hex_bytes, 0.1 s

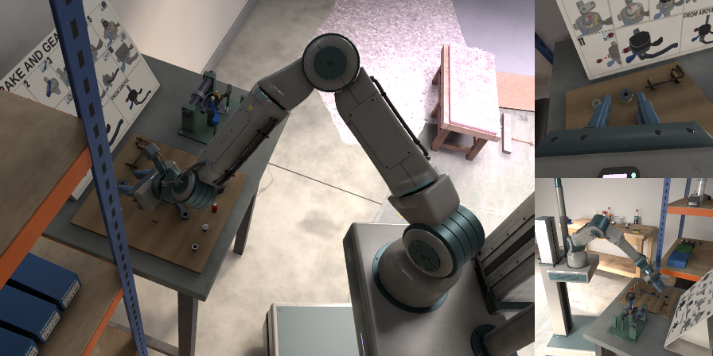R -177 948 646, -66 61 43, 54 -1 84, 40. Base. Camera 1861, 11 80 58, 99 -14 0

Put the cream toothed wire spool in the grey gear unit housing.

8048168DE800800800A22800800800
